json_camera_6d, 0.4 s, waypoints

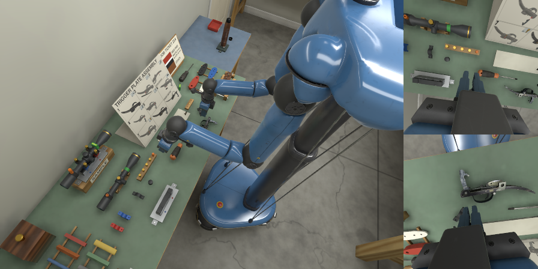R 13 -121 1384, -12 53 84, -36 76 -54, 8. L -173 60 1081, -35 41 84, 39 -75 53, 12. Base. Camera 1150, 12 -54 -84
{"right": {"position": [0.013, -0.121, 1.384], "rotation": [0.925, 0.366, -0.099, -0.359, 0.762, -0.539], "gripper": 0.008}, "left": {"position": [-0.173, 0.060, 1.081], "rotation": [-0.848, -0.520, -0.102, 0.395, -0.748, 0.533], "gripper": 0.012}, "base": [0.000, 0.000, 0.000]}

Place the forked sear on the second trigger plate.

{"right": {"position": [-0.078, -0.146, 1.392], "rotation": [0.947, 0.313, -0.069, -0.299, 0.783, -0.545], "gripper": 0.037}, "left": {"position": [-0.174, 0.060, 1.082], "rotation": [-0.849, -0.519, -0.101, 0.395, -0.749, 0.533], "gripper": 0.012}, "base": [0.000, 0.000, 0.000]}
